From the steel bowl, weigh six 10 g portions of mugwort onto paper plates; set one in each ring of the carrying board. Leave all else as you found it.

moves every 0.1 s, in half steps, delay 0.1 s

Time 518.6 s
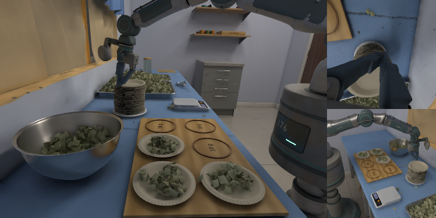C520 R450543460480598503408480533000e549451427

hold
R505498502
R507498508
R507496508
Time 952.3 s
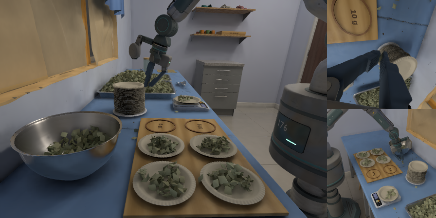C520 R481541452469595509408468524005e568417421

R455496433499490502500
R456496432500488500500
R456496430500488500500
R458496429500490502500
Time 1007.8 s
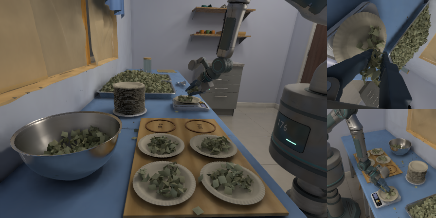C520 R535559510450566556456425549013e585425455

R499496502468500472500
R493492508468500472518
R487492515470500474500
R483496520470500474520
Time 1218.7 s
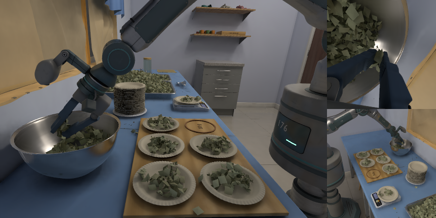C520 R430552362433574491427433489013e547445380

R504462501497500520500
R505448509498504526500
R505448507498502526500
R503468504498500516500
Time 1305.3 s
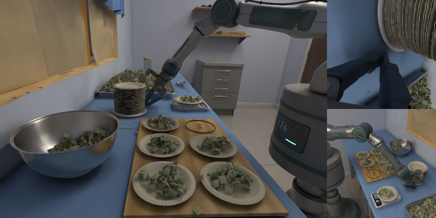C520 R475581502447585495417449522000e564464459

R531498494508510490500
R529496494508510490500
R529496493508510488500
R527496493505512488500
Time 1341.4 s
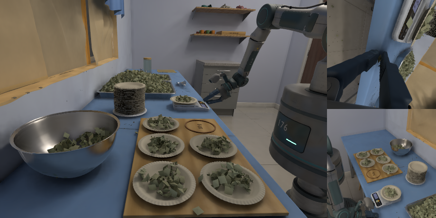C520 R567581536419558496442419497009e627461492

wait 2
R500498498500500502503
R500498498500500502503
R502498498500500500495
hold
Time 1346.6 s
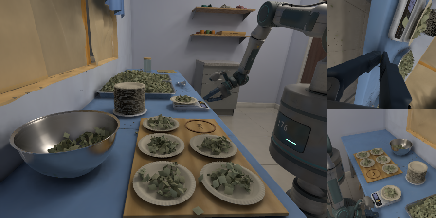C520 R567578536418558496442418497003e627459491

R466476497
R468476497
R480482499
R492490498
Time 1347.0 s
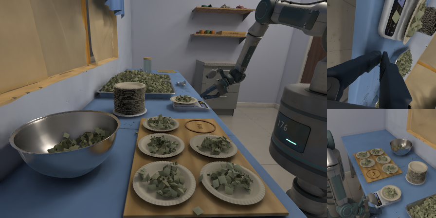C520 R560574536419558496442419497003e623456490

hold
hold
hold
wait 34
R498468496502500498500
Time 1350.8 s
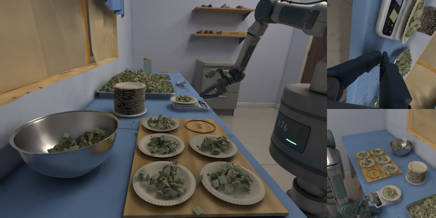C520 R560574536418558496442418497003e623455489

R490442490502500494500
R467440473501500482500
R448466456499500470500
R432482445502500462500
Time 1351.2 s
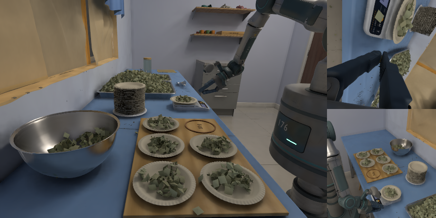C520 R556565532423564496436423497003e620446486

R432488441502500460500
R436490437502500458500
R439492436502500458500
R441490434502498458500
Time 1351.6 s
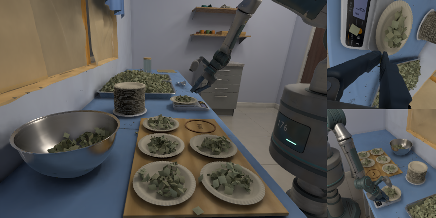C520 R542563521444583498417444496003e605433474

R444492436502498460500
R456504448501500468500
R470520459501502476511
R483516477
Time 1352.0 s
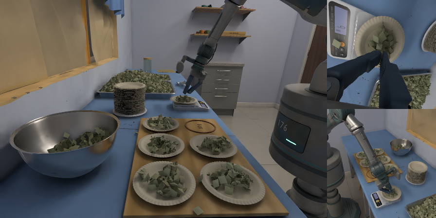C520 R532564509466594499406466495003e591428463

R488502490500500494519
R492490496
R492488496
R494490498
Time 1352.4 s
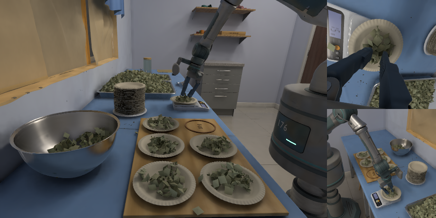C520 R529565507470595499405470495024e587430461

hold
hold
hold
hold
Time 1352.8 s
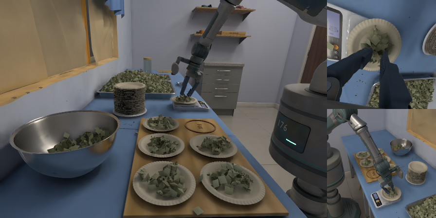C520 R528564507470595499405470495024e586429461

hold
hold
R474486493500508492490
R446478490499514482484
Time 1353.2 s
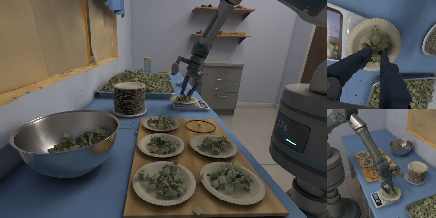C520 R528564507470595499405470496024e586429461

R422482492501512478500
R426500498500508480494
R434516499500504486500
R446526500500502490500
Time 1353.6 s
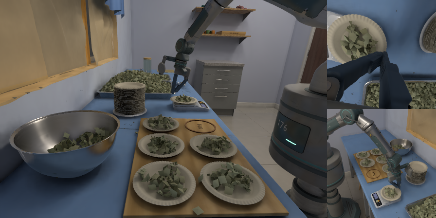C520 R513562506484599500401484503000e577434457

R468534497
R490536498
R510524500
R518508499
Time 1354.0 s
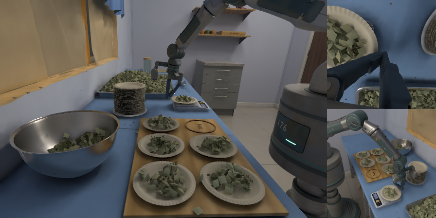C520 R508570506487599500401487504000e571444457

R522496497
R522494497
R522496497
R522498497
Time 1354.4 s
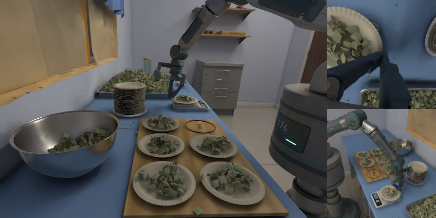C520 R511570506486599500401486504000e572443458

R522498497
R524496497
R524496497
R520494497
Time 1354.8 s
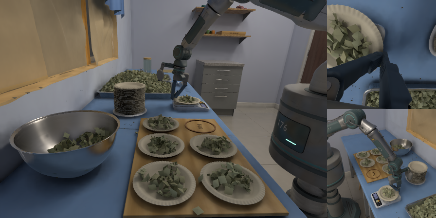C520 R516570506486599500401486504000e574441458

R504486498
R490472500
R492458500502500504500
R506450500500500508510
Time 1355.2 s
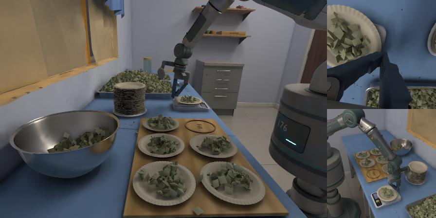C520 R516567506486599501401486504000e575439458

R528456499501498514506
R544470502501498518507
R558486502501498522500
R562494504501498524507
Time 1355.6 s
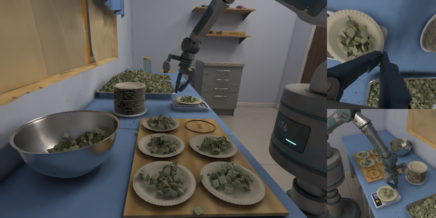C520 R521560507476597501403476502002e581430457

R566498502501496524500
R564498500501496524500
R564498499501496526500
R564498497498496526505
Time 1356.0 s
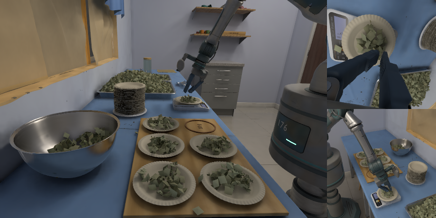C520 R534560507461592501408461500008e592425460

R566498493498496526500
R564498494500498526500
R564498492502498526500
R564498490502496526505
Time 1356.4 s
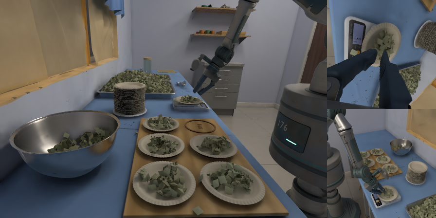C520 R547560507445583499417445499013e602423465

R564498488500496526500
R564500487500496526500
R558510485499498524500
R548518487499498520500
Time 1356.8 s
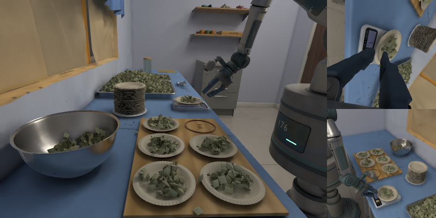C520 R560561505431572498428431497018e614425472

R528514491500498512500
R512504494500498504503
R502498496
hold
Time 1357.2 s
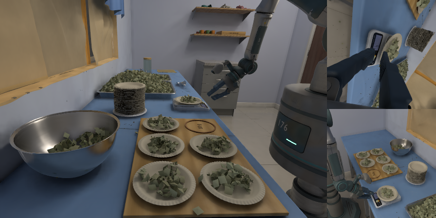C520 R564563503426567497433426496018e620430477

hold
hold
hold
R498460498
R488426496
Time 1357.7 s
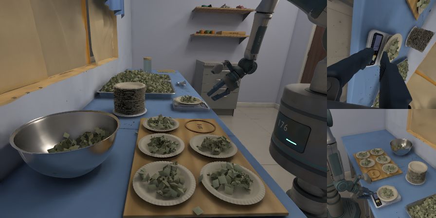C520 R564563503426567497433426496021e620430477

R458422488500500496500
R425448479500498494500
R397474474500498492500
R389484469500498492503
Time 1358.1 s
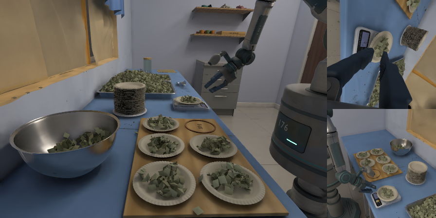C520 R557551501428569497431428496021e616420468

R392490461500498490500
R394488457500498490503
R396488452500498492500
R397490448500498492500
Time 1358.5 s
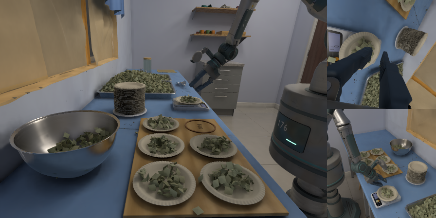C520 R535549494433574496426433495025e601417459

R401492444500498492500
R402490440501498492503
R406490436500498494500
R409490430500498494500
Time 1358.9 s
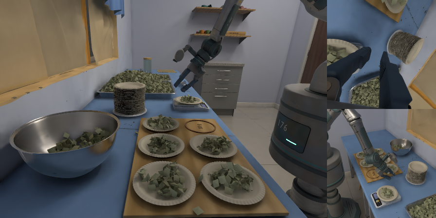C520 R514548484438578495422438494028e589417450

R411490427501498492500
R414490423501498492500
R416490421503498492500
R419490417501498492504
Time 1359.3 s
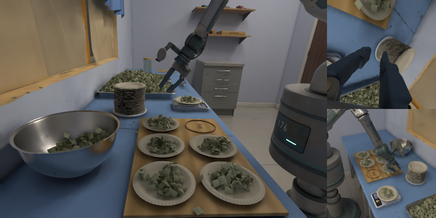C520 R496547470443582495419442493028e579417440

R421490413501498492500
R426490411501498494500
R430492409501498494500
R433492407501498492500
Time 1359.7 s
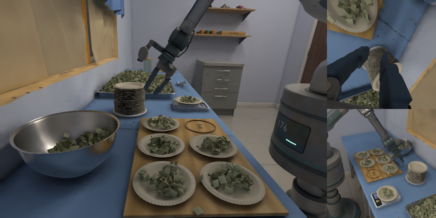C520 R479545453447585495416447491032e570419429

R435492403501500492500
R438490401501500494503
R442490399501500494500
R446490398501498492500
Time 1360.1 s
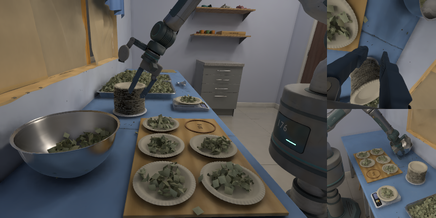C520 R466544434452588495413452490035e563422417

R449490396501498492500
R453492394501498494500
R456492392501500494500
R458490390501500494503
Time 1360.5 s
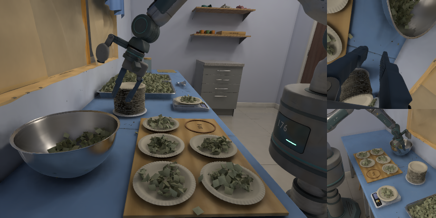C520 R455543413457590495411457489035e557426406

R463492389501498494500
R467492387501498494504
R471492386501498494500
R474490386501498494500
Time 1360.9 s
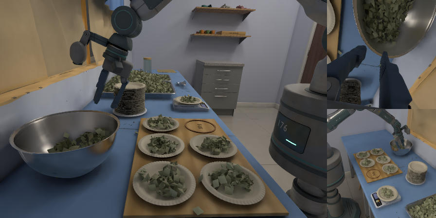C520 R447542391461592496409461488039e553431394

R478492384499498494500
R482492393499498494500
R489494430
R498496471
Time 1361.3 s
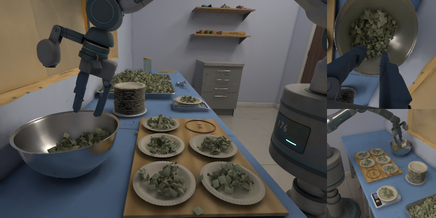C520 R442541368466594495407466487039e549439383

hold
hold
R502498502500500500500
hold
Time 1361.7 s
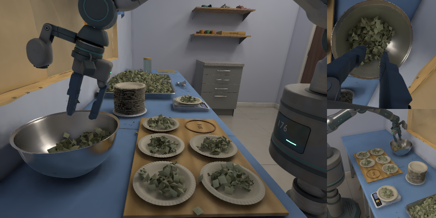C520 R441541364467594495407466487039e549440381

hold
R473526521500516500500
R444556541500530498500
R430582553500536496500
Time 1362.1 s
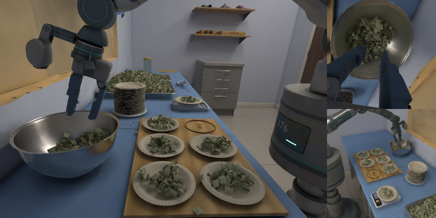C520 R440541365466594496406466490039e548442381

R438582548500530498500
R463580533500520500500
R483580519500512502500
R497578506
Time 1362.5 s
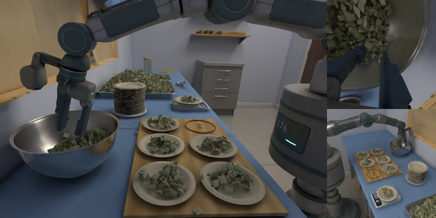C520 R427559374470595503405469509039e539471383

R502576504
R504566501
R504552501500500502491
R510532501500500498500
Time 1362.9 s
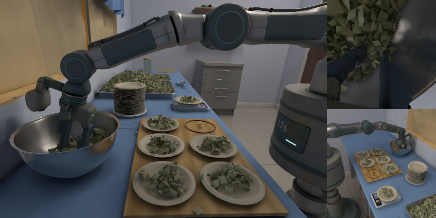C520 R426574375469595504406469511039e538487383

R518520500499500494479
R522516499500500496500
R524516499500500504484
R524508501502500514500
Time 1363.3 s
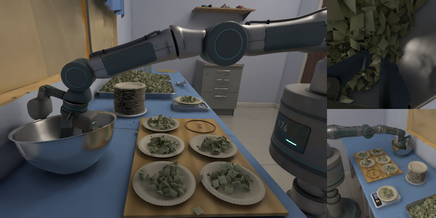C520 R427579375471596504405471511018e538493383

R524506499502500520500
R518504500502500516500
hold
hold
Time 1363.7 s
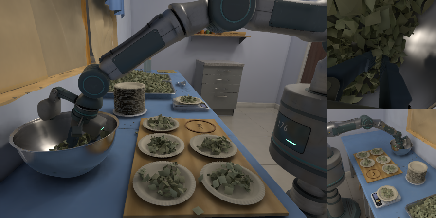C520 R431579374460592505409460510008e539473382

R502500504
R502494504
R502484502
R502472502
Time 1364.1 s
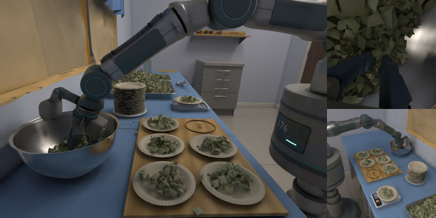C520 R431580374460591505409460510008e539472382

R502460500500498500500
R502450500
R502440500500496500500
R504438502
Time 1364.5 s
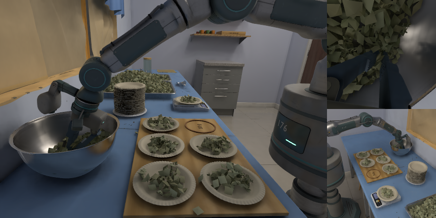C520 R431573374460591505409460510008e539467382

R502438500500496502500
R499446492497492510500
R498452482496488520500
R498456480496486526500
